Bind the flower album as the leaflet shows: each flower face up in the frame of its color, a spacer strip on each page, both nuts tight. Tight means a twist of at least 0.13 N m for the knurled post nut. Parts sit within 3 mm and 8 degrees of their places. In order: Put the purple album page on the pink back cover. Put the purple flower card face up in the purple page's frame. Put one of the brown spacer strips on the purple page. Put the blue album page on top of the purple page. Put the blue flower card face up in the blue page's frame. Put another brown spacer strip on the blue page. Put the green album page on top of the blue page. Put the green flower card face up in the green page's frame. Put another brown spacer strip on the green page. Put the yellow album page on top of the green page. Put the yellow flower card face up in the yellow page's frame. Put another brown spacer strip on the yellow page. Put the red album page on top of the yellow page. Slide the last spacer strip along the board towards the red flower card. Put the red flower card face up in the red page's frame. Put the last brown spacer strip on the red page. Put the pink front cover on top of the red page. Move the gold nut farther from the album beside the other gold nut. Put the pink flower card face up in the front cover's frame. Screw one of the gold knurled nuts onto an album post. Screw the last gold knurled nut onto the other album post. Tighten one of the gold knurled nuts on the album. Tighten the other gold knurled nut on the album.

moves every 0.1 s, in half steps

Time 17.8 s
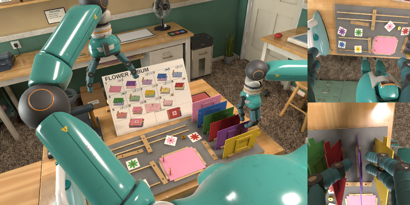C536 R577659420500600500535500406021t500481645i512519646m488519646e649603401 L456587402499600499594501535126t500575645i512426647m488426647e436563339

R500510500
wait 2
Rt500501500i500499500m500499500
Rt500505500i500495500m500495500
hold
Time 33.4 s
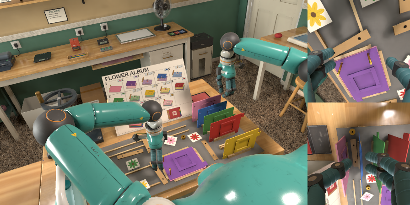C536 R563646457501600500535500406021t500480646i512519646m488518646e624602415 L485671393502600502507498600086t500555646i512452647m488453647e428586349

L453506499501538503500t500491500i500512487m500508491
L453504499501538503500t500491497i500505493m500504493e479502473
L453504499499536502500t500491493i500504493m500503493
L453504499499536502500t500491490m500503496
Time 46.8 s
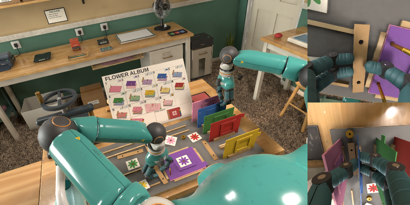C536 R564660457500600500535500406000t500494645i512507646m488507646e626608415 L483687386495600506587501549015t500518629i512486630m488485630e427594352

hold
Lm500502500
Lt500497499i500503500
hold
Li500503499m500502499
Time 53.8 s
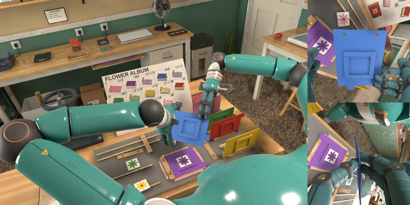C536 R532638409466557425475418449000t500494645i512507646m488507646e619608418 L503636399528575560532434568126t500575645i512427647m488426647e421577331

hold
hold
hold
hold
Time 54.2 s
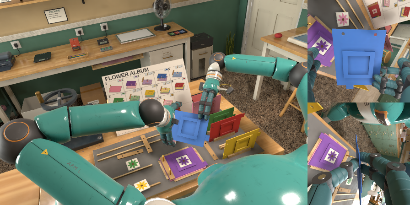C536 R532638409466557426475418448000t500494645i512507646m488507646e619608418 L503636399528575560532434568126t500575645i512427647m488426647e421577331

L504510509498500499500
L509520520496500500500
L513530529494500499500
L514534530494500499500
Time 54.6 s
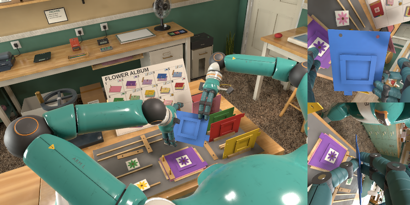C536 R532638409466557426475418448000t500494645i512507646m488507646e619608418 L504640403529576558532435569126t500575645i512427647m488426647e422579336

L512532526
L509526520
L506518513
L505510508
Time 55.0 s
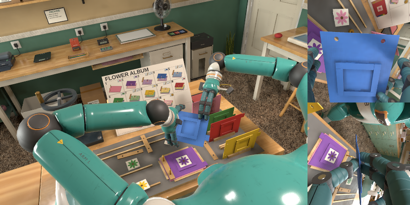C536 R532638409466557426475418448000t500494645i512507646m488507646e619608418 L507646408529577557532436570126t500575645i512427647m488426647e425582342

L502506504
hold
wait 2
Lt500491500i500508500m500509500
Lt500487500i500512500m500512500
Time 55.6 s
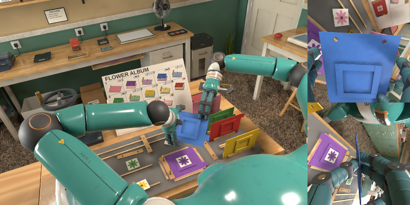C536 R532638409466557426475418448000t500494645i512507646m488507646e619608418 L507646408529577557532436570121t500570646i512431647m488432647e425583343

Lt500488500i500511500m500511500
Lt500495501i500499500m500499500
Lt500500502i500500501m500500501
Lt500496503i500504502m500504502
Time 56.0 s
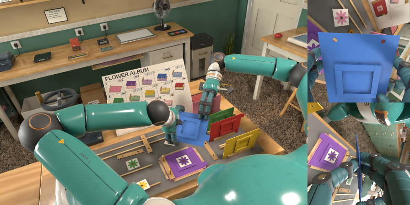C536 R532638409466557426475418448000t500494645i512507646m488507646e619608418 L507646408529577557532436570114t500566646i512434647m488435647e425583343

Lt500494502i500507502m500507502
Li500505501m500505501
Lt500492501i500506501m500506501
hold
Lm500506501
Lt500492501
hold
Rt500511494i500491496m500490495
Rt500499500i500499500m500499500
Rt500499500i500501500m500501500
Rt500498500i500503500m500503500
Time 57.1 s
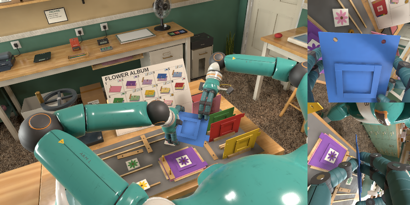C536 R532638409466557426475418448000t500491645i512509647m488508647e619608418 L507646408529577557532436570111t500565646i512436647m488436647e425583343

Rt500497500i500504500m500504500
Rt500492500i500508500m500508500
Rt500489500i500509500m500509500
hold
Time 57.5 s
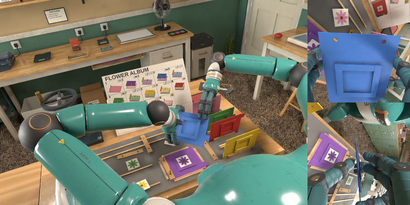C536 R532638409466557426475418448013t500485645i512515646m488515647e619608418 L507646408529577557532436570111t500565646i512436647m488436647e425583343

hold
Rm500502500
R502496504
R506490513
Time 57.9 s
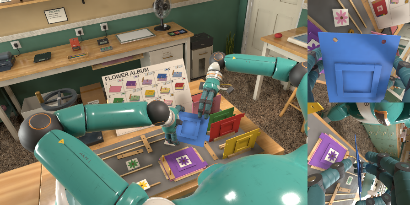C536 R532637409466557426475418448022t500480645i512519646m488519647e619607418 L507646408529577557532436570111t500565646i512436647m488436647e425583343

R513484525503498502500 L498504499496496500500
R521484534508496502500 L499510494489492498500e509492505
R528488538516492501500 L499518490482486498500
R532498536525488501500 L498526487473480498500
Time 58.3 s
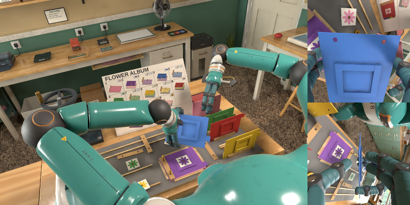C536 R537634417468563429479423440022t500480645i512519646m488519647e619605418 L507649406526582551525443578111t500565646i512436647m488436647e426582344

R532508532531484503500 L497532486471476498500
R535512531533484504500 L498534485471474498500
R535512531534482502500 L496534483469474500500
R535510531535482500500 L496532483471474501500
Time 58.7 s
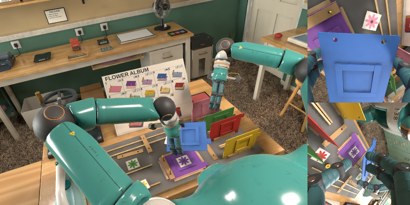C536 R545637424474578443489439421022t500480645i512519646m488519647e621602417 L506657402518592536508463592111t500565646i512436647m488436647e430583349

R533510530533480499500 L498532485473472502500
R535510531533480499500 L497534486472472504500e526500526
R535512531532480498500 L497534486474472505500
R535512531532478498500 L498532485474472505500
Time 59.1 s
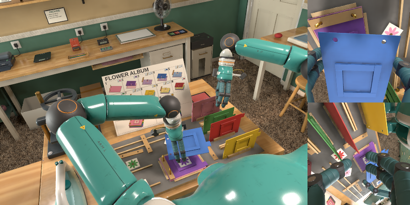C536 R552640431482590460502460408022t500480645i512519646m488519647e625599414 L505664399509598520489482598111t500565646i512436647m488436647e435583355

R533516530531478496500 L496536483472472507500
R533512530531478496500 L497534486476472509500
R535510531530478493500 L498530487479474508500
R536512529529476492500 L498524487482478506500
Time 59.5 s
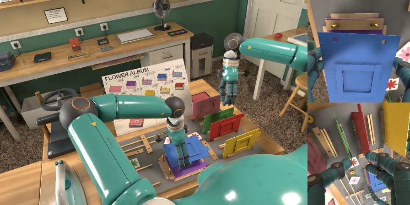C536 R560643438491597479517481403022t500480645i512519646m488519647e628598413 L504671395501600503470498595111t500565646i512436647m488436647e441586361

R534512528529476492500 L498514492490486505500
R532512529529478492500 L499506497
R529512525524480491500
R522510518517486492500
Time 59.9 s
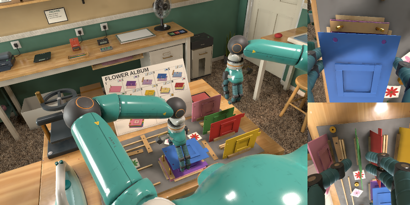C536 R567646444499600496532497405022t500480645i512519646m488519647e632597411 L504672394499600500466500594111t500565646i512436647m488436647e442587362

R512504512510492495500
hold
R502500501
hold
hold
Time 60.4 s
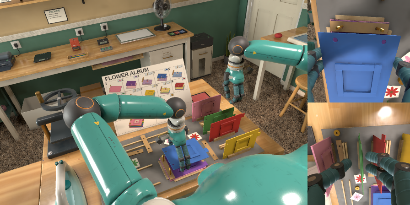C536 R568646445500600499534499406022t500480645i512519646m488519647e633597410 L504672395499600500466500594111t500565646i512436647m488436647e442587362

L492502498501500498500
L486504496
L484504495502500497500
L487504494
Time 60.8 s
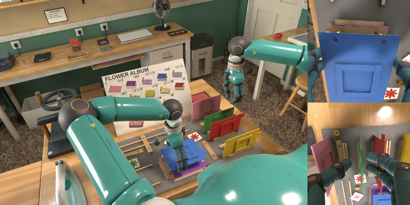C536 R568646445500600499534499406022t500480645i512519646m488519647e633597410 L501673394501600501466499594111t500565646i512436647m488436647e439587360

L490504496
hold
L498502499
L498506499
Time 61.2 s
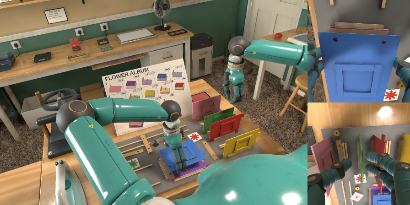C536 R568646445500600499534499406022t500480645i512519646m488519647e633597410 L500674393501600501466499594111t500565646i512436647m488436647e438588360

L500508500
L500506500
L500506500
L500510500
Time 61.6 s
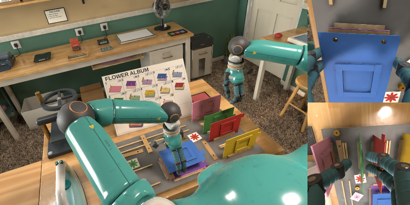C536 R568646445500600499534499406022t500480645i512519646m488519647e633597410 L500675393501600501466499594111t500565646i512436647m488436647e438589360

L500518500
L500524500
L500528500
L500528500
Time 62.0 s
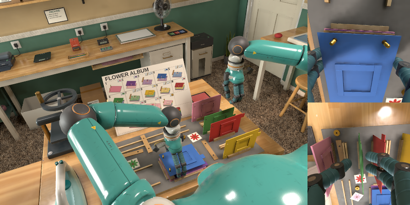C536 R568646445500600499534499406022t500480645i512519646m488519647e633597410 L500681393501600501466499594111t500565646i512436647m488436647e438591361

L500516500
hold
hold
Lt500494501i500504501m500505501
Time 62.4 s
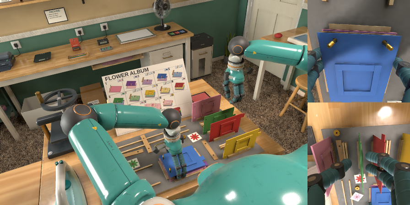C536 R568646445500600499534499406022t500480645i512519646m488519647e633597410 L500682393501600501466499594111t500565646i512436647m488436647e439593362

Lt500498500i500501500m500502500
Lt500501500i500499500m500499500
Lt500502500i500498500m500498500
Lt500503500i500497500m500496500
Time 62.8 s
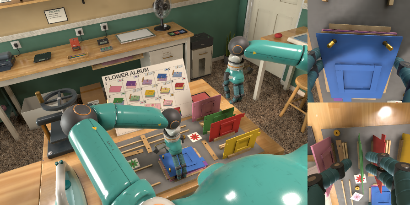C536 R568646445500600499534499406022t500480645i512519646m488519647e633597410 L500682393501600501466499594115t500567646i512435647m488435647e439593362

Lt500504500i500496500m500496500
Lt500506500i500494500m500494500
L500502500t500505500
hold
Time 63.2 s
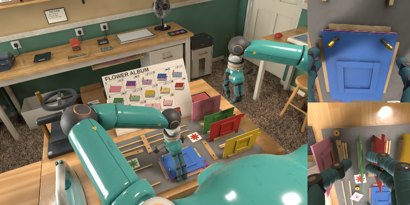C536 R568646445500600499534499406022t500480645i512519646m488519647e633597410 L500682393501600501466499594126t500573646i512428647m488428647e439593362

Li500499500m500499500
L500496500
L500476500
L500454500e498468487
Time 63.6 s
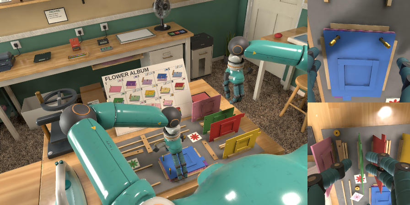C536 R568646445500600499534499406022t500480645i512519646m488519647e633597410 L500680393501600501466499594126t500574646i512427647m488427647e438592361

L500444500
L500446500
L500466500
hold
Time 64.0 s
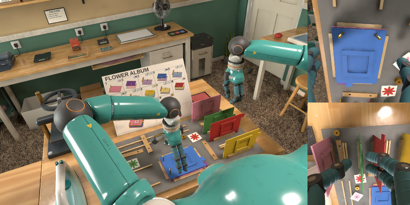C536 R568646445500600499534499406022t500480645i512519646m488519647e633597410 L500670393501600501466499594126t500574646i512427647m488427647e438585358

hold
hold
L492500498500508500500t500496500i500503500m500504500
L481502493500516500500t500488500i500511500m500512500
L468504487500524500500i500511500
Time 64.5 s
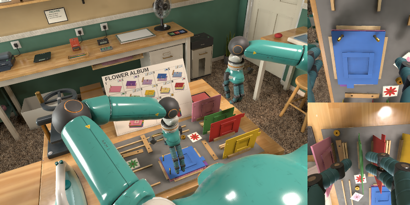C536 R568646445500600499534499406022t500480645i512519646m488519647e633597410 L498670393501600501471499596120t500569646i512432647m488432647e436586357

L458506484500532500500t500491499i500510499m500510499
L452506482500538500500t500494499i500510499m500510499
L450506481501540503500t500494500i500510500m500511500
L450506481501538503500t500494500i500512500m500512500
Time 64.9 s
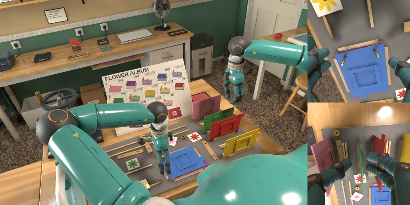C536 R568646445500600499534499406022t500480645i512519646m488519647e633597410 L489671389502600501498499600095t500558645i512445647m488446646e428588350

L450508481499538502500t500493500i500512498m500513497
L449506483499538502500t500493500i500511495m500512493e469502462
L450506481499538502500t500492500i500512488m500511489e472500462
L450506481499538502500t500492498i500506493m500505493e471504459
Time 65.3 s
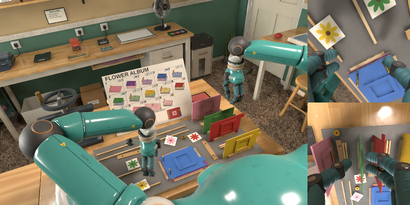C536 R568646445500600499534499406022t500480645i512519646m488519647e633598410 L478673385501600500526499597071t500550646i512461641m488462640e421589342

L450504481501540503500t500491494i500504493m500504493e472504457
L450506481500540500500t500491491i500502495e475506457
L452508482500538500500t500495494i500502496
L451504484501538503500t500496494
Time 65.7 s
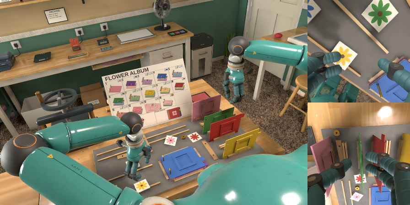C536 R568646445500600500534499406022t500480645i512519646m488519647e633597410 L467674381501600500553499585056t500539638i512466633m488466633e416590332

L450508481499538502500t500496495
L450506481499538502500t500497499i500501500m500501500
L450506481499538502500i500503499m500503499
L450506481499540502500t500500499i500501500m500500499
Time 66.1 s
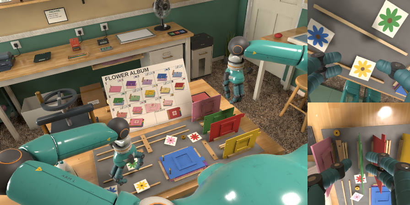C536 R568646445500600499534499406022t500480645i512519646m488519647e633597410 L458675377500600500572500569052t500535634i512466633m488467633e411592323

L450506481499540502500t500499497i500499500m500499500
L450506481499538502500
L451506484499538502500
L452506482499538502500
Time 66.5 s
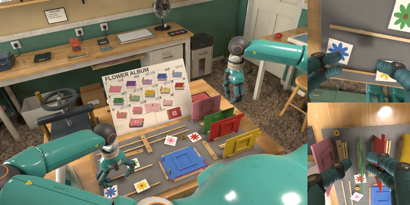C536 R568646445500600499534499406022t500480645i512519646m488519647e633597410 L446676373500600499591501542051t500534632i512466633m488466633e409593314

L454506483500536500500
L463504487500528500500
L476502490499520502500
L487500494499510502500
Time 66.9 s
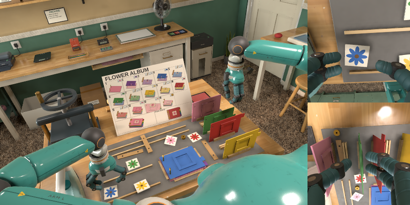C536 R568646445500600499534499406022t500480645i512519646m488519647e633597410 L438677370499600499598501522051t500534632i512466633m488466633e408594307

hold
hold
hold
L502512501e502496508
